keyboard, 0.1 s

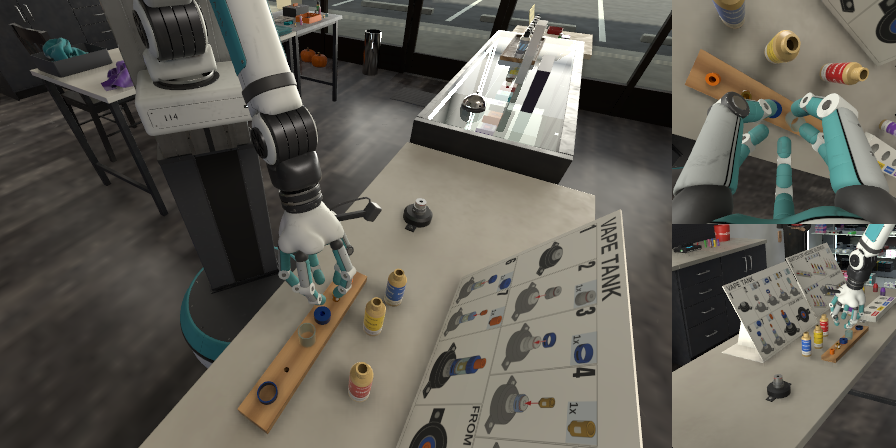R -13 442 318, 21 94 -29, -78 -2 -63, 38, tips 0 -27 147, 25 -8 146, 16 21 147, -16 22 146, -26 -8 146. Camera 1434, 1 69 73, 100 -1 0

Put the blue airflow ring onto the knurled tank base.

> a15 s18 k1 q2 j1
